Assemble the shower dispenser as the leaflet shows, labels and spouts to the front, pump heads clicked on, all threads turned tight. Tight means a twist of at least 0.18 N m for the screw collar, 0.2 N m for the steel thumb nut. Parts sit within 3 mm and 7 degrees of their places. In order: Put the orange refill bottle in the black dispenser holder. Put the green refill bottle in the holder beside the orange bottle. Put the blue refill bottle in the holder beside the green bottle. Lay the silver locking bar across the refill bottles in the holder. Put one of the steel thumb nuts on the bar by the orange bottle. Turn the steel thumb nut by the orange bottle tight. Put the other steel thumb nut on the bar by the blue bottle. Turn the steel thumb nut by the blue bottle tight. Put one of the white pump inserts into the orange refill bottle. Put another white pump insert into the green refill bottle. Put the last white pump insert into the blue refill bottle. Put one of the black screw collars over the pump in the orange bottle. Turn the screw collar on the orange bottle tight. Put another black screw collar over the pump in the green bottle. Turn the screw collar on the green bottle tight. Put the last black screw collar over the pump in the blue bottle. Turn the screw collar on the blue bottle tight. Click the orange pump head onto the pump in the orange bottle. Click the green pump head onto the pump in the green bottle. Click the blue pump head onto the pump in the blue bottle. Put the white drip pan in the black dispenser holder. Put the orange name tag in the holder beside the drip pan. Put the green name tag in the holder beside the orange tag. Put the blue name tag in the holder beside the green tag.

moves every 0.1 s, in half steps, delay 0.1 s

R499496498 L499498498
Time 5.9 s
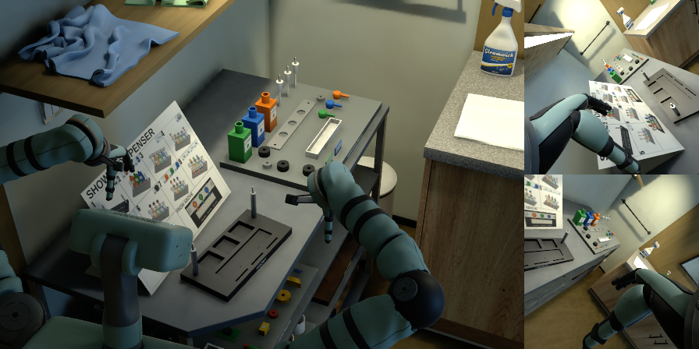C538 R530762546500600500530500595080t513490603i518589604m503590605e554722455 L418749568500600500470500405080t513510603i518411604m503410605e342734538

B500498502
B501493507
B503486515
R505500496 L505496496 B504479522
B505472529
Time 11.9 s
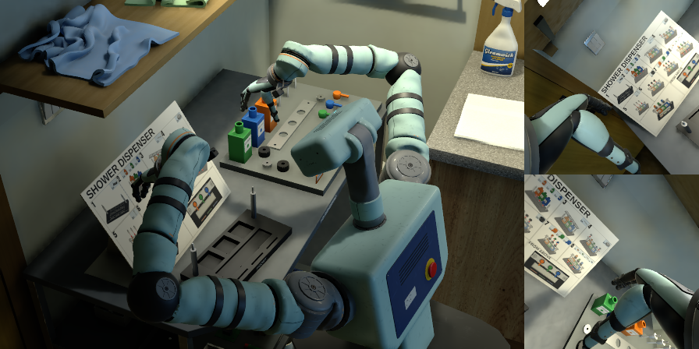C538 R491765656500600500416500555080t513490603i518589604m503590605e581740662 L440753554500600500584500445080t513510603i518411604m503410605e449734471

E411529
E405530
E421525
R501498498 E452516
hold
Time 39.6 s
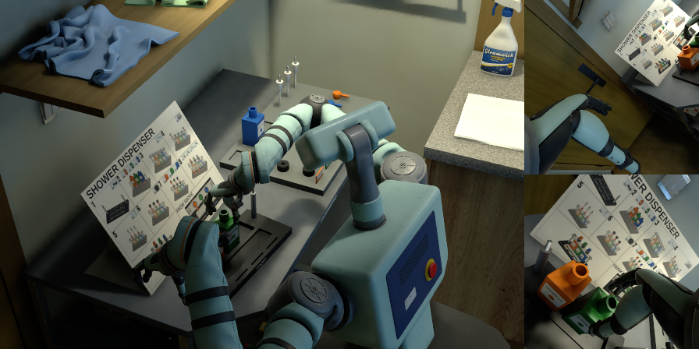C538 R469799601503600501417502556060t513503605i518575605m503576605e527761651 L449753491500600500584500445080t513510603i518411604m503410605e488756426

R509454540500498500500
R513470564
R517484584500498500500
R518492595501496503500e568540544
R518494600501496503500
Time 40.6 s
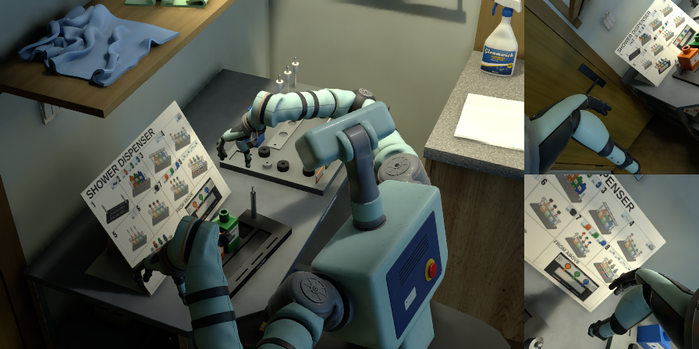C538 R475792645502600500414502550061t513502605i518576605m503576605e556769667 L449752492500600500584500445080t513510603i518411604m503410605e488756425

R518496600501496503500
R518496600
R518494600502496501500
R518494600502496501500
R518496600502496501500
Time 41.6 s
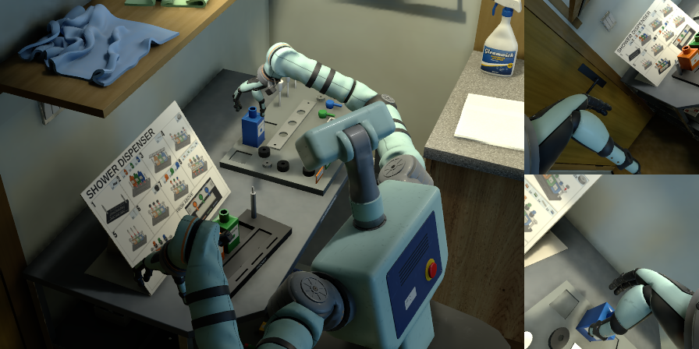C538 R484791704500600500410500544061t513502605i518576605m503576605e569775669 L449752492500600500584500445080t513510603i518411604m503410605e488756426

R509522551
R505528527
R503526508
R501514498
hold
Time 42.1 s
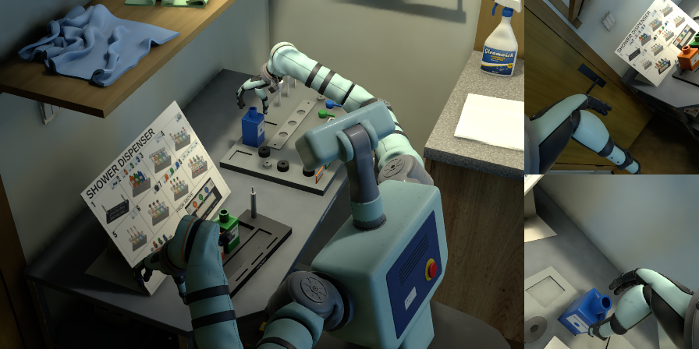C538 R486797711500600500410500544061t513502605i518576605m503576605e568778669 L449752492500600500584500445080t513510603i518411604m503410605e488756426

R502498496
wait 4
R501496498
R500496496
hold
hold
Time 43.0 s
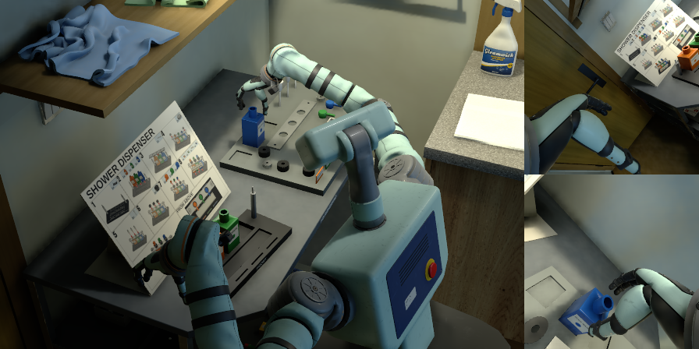C538 R485798711500600501410499544061t513502605i518576605m503576605e568778669 L449752492500600500584500445080t513510603i518411604m503410605e488756426

hold
R501510498498498499500
R500522496
R500526496
R501524498t500502500i500496500m500497500
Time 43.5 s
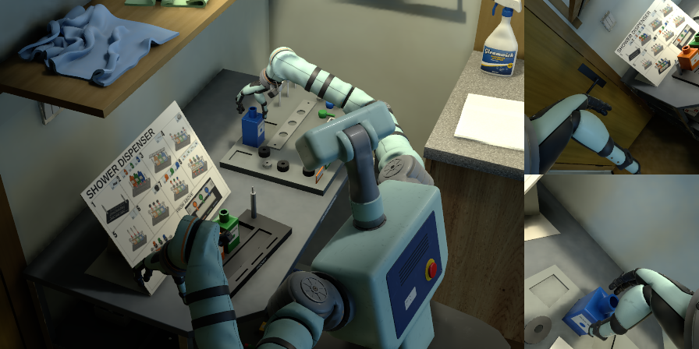C538 R485802710500600500410500543061t513502605i518576605m503576605e568780669 L449752492500600500584500445080t513510603i518411604m503410605e488756426

R503522499t500505500i500494500m500495500
R503518499i500494500
R503510499t500505500i500494500m500495500
Rt500504500m500495500
Rt500504500
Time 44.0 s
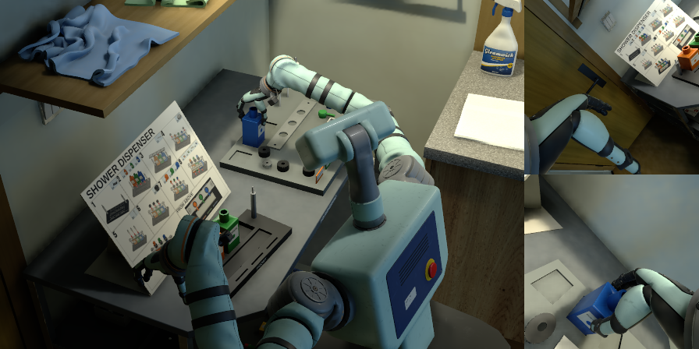C538 R485807710500600500410500543050t513507605i518569605m503570605e569782669 L449752492500600500584500445080t513510603i518411604m503410605e488756426

Rt500501500i500499500m501500500
R502494496t500512499i500492499m500497499
R502478496t501523497i499485498m500493499
R500462496t502527495i499482497m500491498
R495454482t502523496i499485498m500493499
R489452463t502521497m500492499
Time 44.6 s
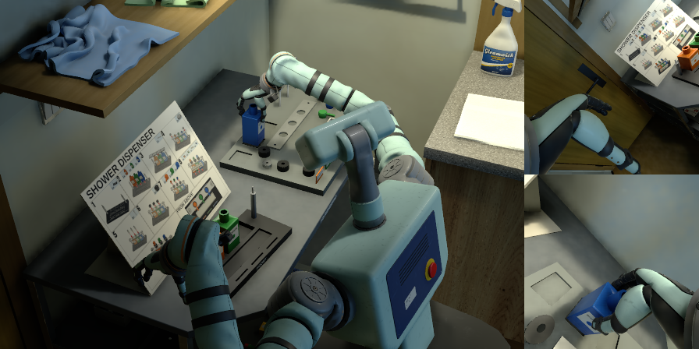C538 R485802710500600500410500543044t513510605i517567605m503568605e568779669 L449752492500600500584500445080t513510603i518411604m503410605e488756426

R479454439t501517497i500488498m500493499
R471458417500502500500t501514498i500490499m500495499
R468464405500504500500t501511499i500492499m501496499
R468466400t501510499i500493499m501497499
R469466398497502501500t500509500i500494500
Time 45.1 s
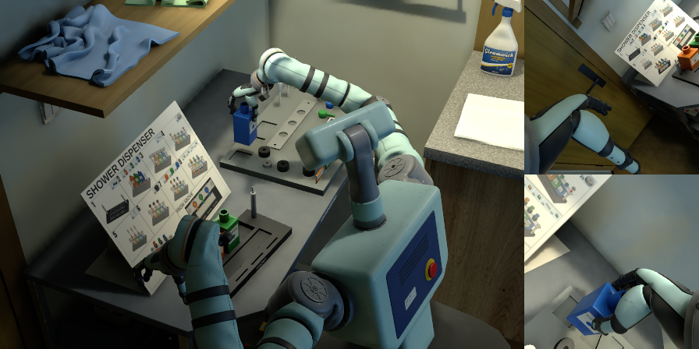C538 R478791689500600501411500545045t513509605i518567605m503567605e566774669 L449752492500600500584500445080t513510603i518411604m503410605e488756426

R472466398497504501500m500497500
R474470397
R474478397500504500500t501511499i500492499
R478490394t501516498i500490498m500495499
R484504395498504499500i500489499
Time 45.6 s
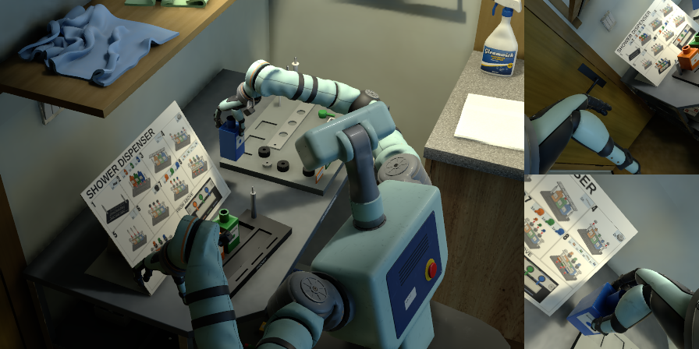C538 R470784661500600501413500548046t513509605i518567606m503568606e556768667 L449752492500600500584500445080t513510603i518411604m503410605e488756426

R491518395498504499500t501515498i499490499e457502488
R494526397499504502500t501513498i499491499
R502530399499506502500t501511499i500492499m500496499
R513532400498506499500t501510499i500493499
R528532405498506499500t501509499m500497499
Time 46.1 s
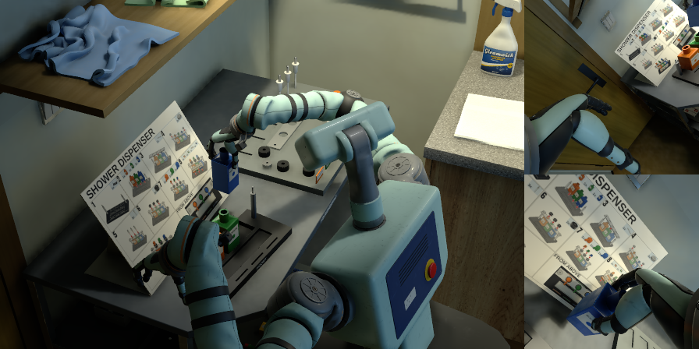C538 R468792632500600501415500553045t513509605i518567606m503567605e545767663 L449752492500600500584500445080t513510603i518411604m503410605e488756426

R538528412498506499500i500494499
R541524433498504499500
R536520457m500498500
R523522480
R512524494e499524502
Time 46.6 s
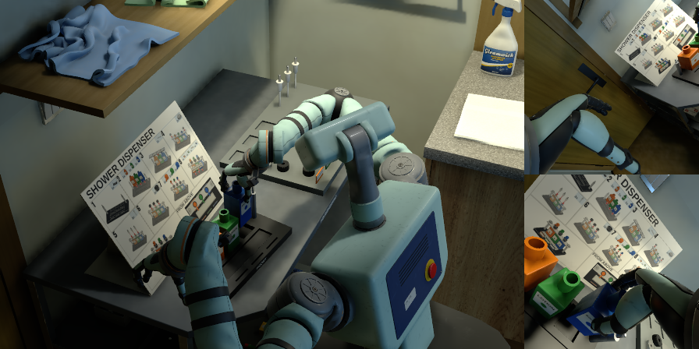C538 R477800614500600501417500556046t513509604i518567605m503568605e541764661 L449753491500600500584500445080t513510603i518411604m503410605e488756426

R504516500
hold
hold
hold
hold
hold
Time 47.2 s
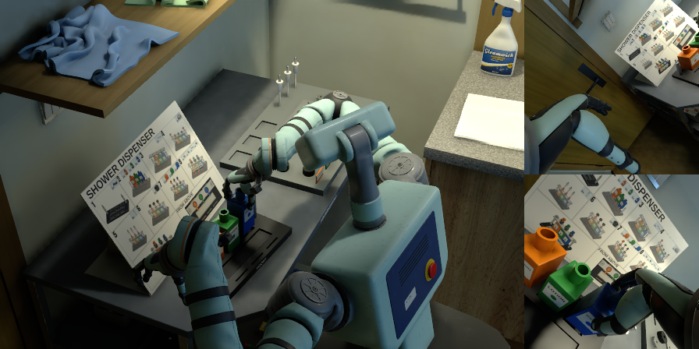C538 R478803614500600500417500556046t513509604i518567605m503568605e541767661 L449752492500600500584500445080t513510603i518411604m503410605e488756426

R504498502
hold
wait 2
R502504501500502500500
R500512500498504499500
R500516500
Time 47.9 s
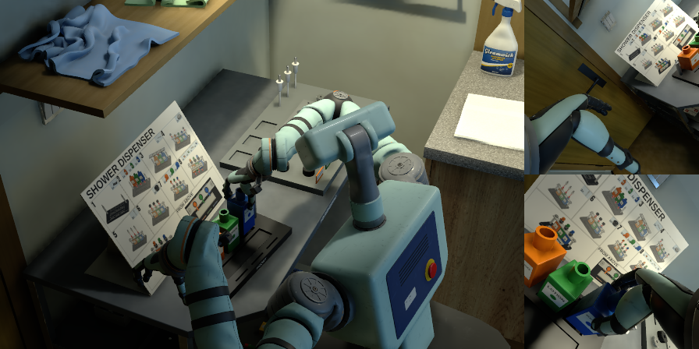C538 R478804614501600500417501556046t513509604i518567605m503568605e541767661 L449752492500600500584500445080t513510603i518411604m503410605e488756426

R502516501
R504514502
R503512499
R503506499
hold
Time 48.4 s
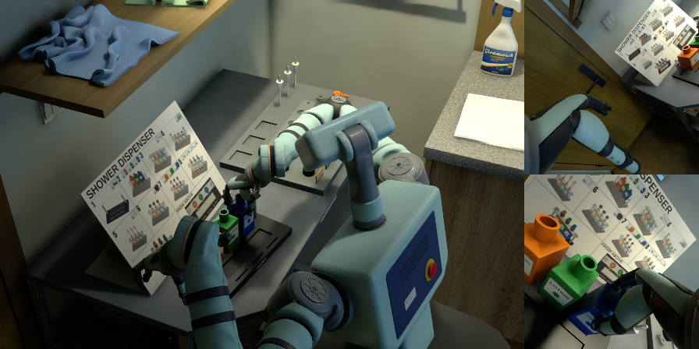C538 R478809614501600499418501557046t513509604i518567605m503568605e541770661 L449752492500600500584500445080t513510603i518411604m503410605e488756426

hold
R501500503498500499500
R500502504496498498500
hold
hold
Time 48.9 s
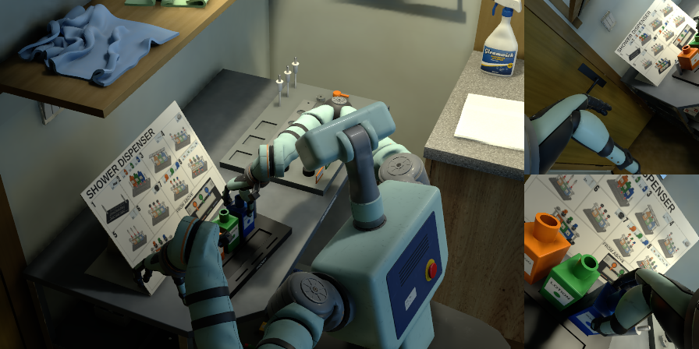C538 R477809614502600498417503556046t514508604i518567605m503567605e541771662 L449752491500600500584500445080t513510603i518411604m503410605e488756426

R504500502t500508500i499495500
R504498502t500503500i500498500m500499500
Rt500499500i500501500m500501500
Rt500499500m500502500
Rt500498500i500502500m500503500
Rt500498500i500503500m500503500
Rt500495500i500507500m500506500
Rt499496500m500506500
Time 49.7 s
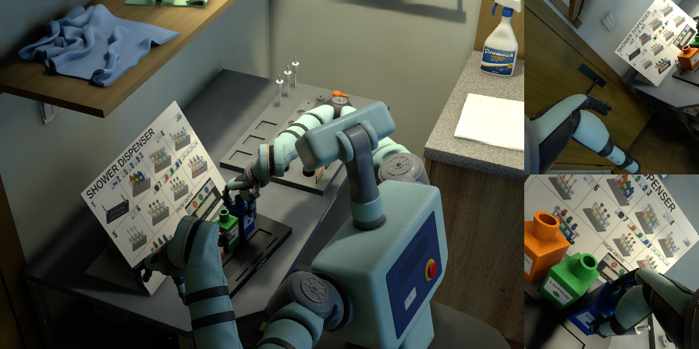C538 R478809614502600498417503556052t514505604i518570605m503571605e542771662 L449752492500600500584500445080t513510603i518411604m503410605e488756426

Rt499498500m500504500
Rt499500500
R503488499
R503470499t500501500
R502454501
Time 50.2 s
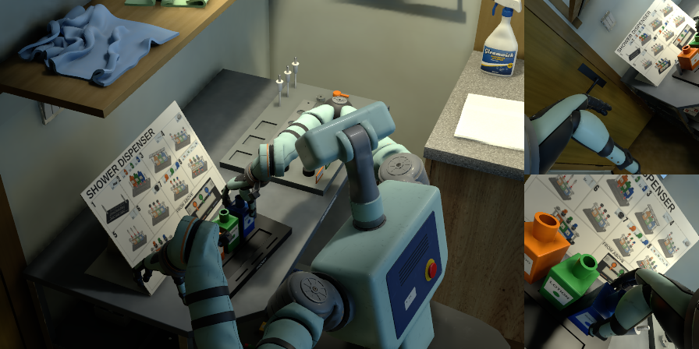C538 R478808614502600498417503556060t513502604i518575605m503575605e542771662 L449752492500600500584500445080t513510603i518411604m503410605e488756426

R503446499
R503448499
R502454501e496476494
R502468501e497488496
hold
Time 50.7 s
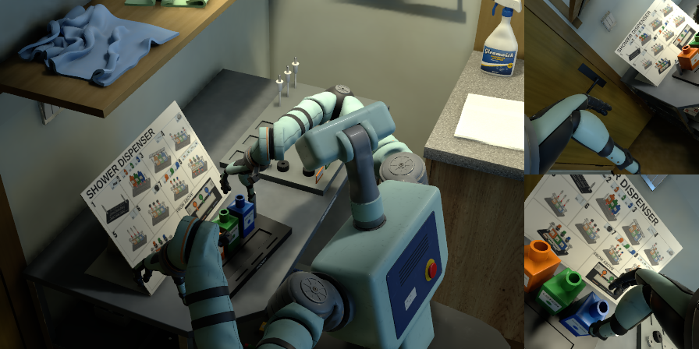C538 R477795614502600498417503556060t513503604i518575605m503575605e542761661 L449753491500600500584500445080t513510603i518411604m503410605e488756426

hold
R504498500
hold
Ri499501500
Rt500498500i499503500m500494499
Rt500494500i498508500m500478491
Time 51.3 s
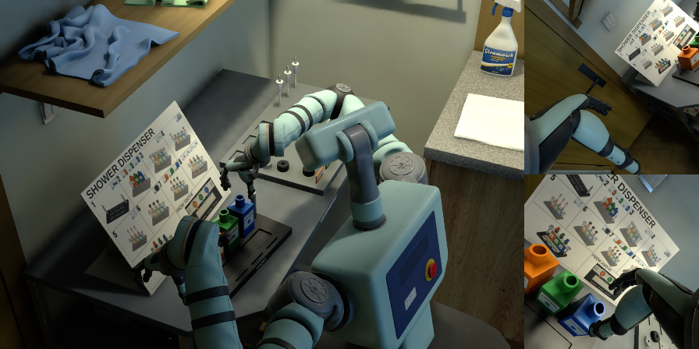C538 R478794614502600498417503556060t513503604i518576605m503574605e542761661 L449752492500600500584500445080t513510603i518411604m503410605e488756426

Rt500490499i496511499m501467475
Rt500489499i496510499m502470466
Rt500492499i497506499m502483471
Rm501494484
Rm500498493
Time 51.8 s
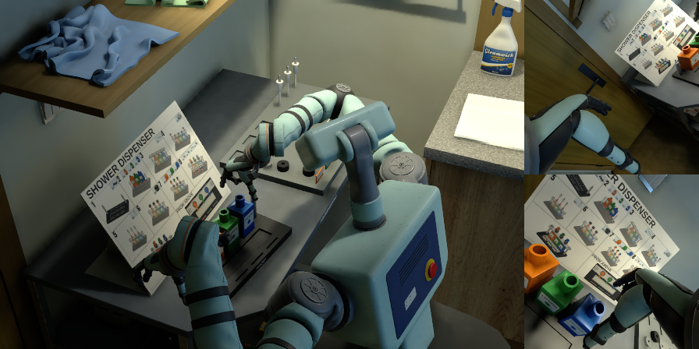C538 R478794614502600498417503556060t513490603i513589604m505537567e542761661 L449752492500600500584500445080t513510603i518411604m503410605e488756426

Rm500500495
R505496504t500503501i500497501
R510490520t500508501i500492500
R516486541500498500500t500511497i500488493
R525494568t500512492i500488489
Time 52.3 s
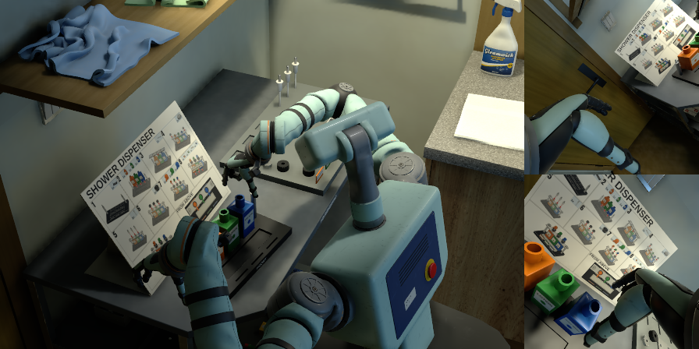C538 R479793619502600498417503556047t513497604i513578604m505537563e546761663 L449753491500600500584500445080t513510603i518411604m503410605e488756426

R532504586502498501500t500511487i500493489
R534510596502496501500t500505493e584538525
R533514598502496501500t500503495e586538519
R533516596502496501500t500504500i500496499m500500499e583530511
R533518596t500501498i500499498m500500499e580520505
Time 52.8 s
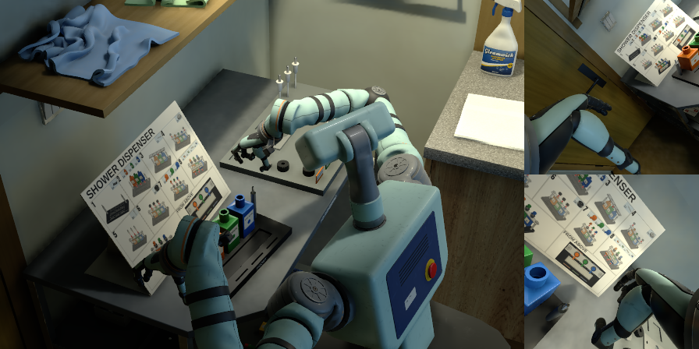C538 R487796644501600498415502552032t513508593i513570593m505537562e570769669 L449752492500600500584500445080t513510603i518411604m503410605e488756426

R535518597502498501500t500502500i500497499
R533518596502496501500t500499498i500501499m500500501
R533518596502496501500m500500501
R534520594502496501500
R534520594
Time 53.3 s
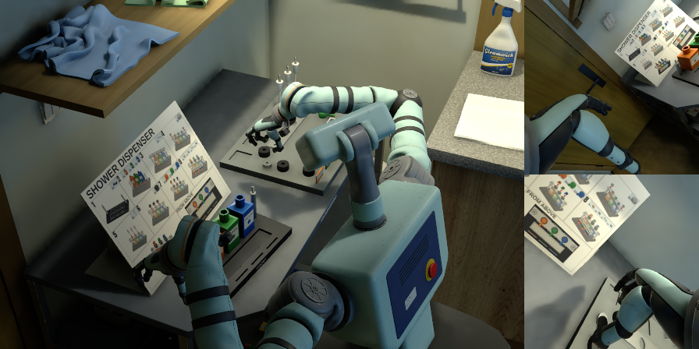C538 R496802671501600499413501549032t513509591i513570592m505537563e589770668 L449752492500600500584500445080t513510603i518411604m503410605e488756426

R533518596502498501500
R533518596502496501500
R534518594
R533518593502496501500
R533518593
